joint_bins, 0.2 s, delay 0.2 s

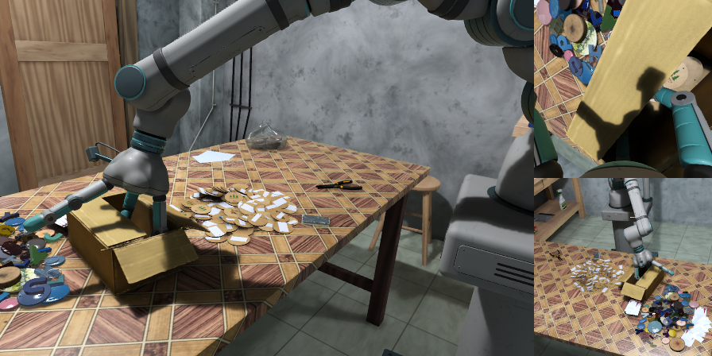R joints -28 48 16 60 21 43 120, 672 355 47, 10 34 -94, -26 -90 -35, 135, tips 0 -149 149, 36 20 179, -36 20 178. Camera 136 779 412, 46 -83 -33, -86 -50 7

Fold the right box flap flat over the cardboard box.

130 115 127 137 121 137 132 186 128 127 127 128 128 128 128 128 128
